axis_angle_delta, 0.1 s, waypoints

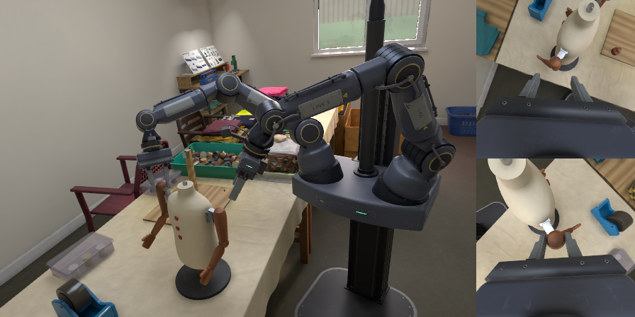R 558 -469 333, 24 37 -90, 90 -43 7, 37. L 521 -168 394, 26 -41 -87, -85 -53 0, 62. Base. Camera 1060 342 816, -68 -61 -41, -63 77 -11

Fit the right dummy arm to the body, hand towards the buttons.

right position: 0.0 -0.1 -0.9; rotation: -0.80 -0.60 -0.03 0.3; gripper: 0.0
left position: 0.0 -0.1 0.0; rotation: 0.43 -0.44 -0.79 0.9; gripper: 6.3
base: 0.0 0.0 0.0
